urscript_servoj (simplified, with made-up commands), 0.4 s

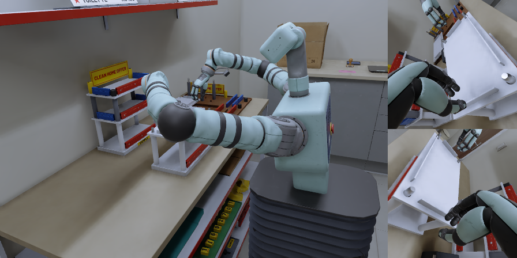R joints 83 74 -47 108 126 -80 7, 506 -173 1090, 15 -3 -99, 38 92 3, 16, tips 13 25 104, 18 53 105, 4 53 105. L joints 108 76 -81 106 133 -61 -8, 512 141 1094, 17 2 -99, -30 95 -3, 17, tips 13 -25 105, 18 -54 106, 4 -54 106. Torso joints 214. Base. Camera -48 994 1507, 41 -82 -40, -90 -43 -5
right: servoj([1.4421, 1.2933, -0.8188, 1.8785, 2.1915, -1.3986, 0.1226])
right: rq_move(205)
right: set_thumb([0.013, 0.025, 0.104])
right: set_index([0.018, 0.053, 0.105])
right: set_middle([0.004, 0.053, 0.105])
left: servoj([1.8896, 1.3259, -1.4053, 1.8503, 2.3149, -1.0672, -0.1373])
left: rq_move(202)
left: set_thumb([0.013, -0.025, 0.105])
left: set_index([0.018, -0.054, 0.106])
left: set_middle([0.004, -0.054, 0.106])
set_torso([0.214])
set_base([0.000, 0.000, 0.0000])

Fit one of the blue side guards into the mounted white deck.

right: servoj([1.2957, 1.3642, -0.8640, 1.9829, 1.9284, -1.2170, 0.3259])
left: servoj([2.0257, 1.3149, -1.5183, 1.8921, 2.0575, -1.0284, 0.4061])
left: set_thumb([0.013, -0.024, 0.105])
set_base([0.000, 0.000, 0.0001])
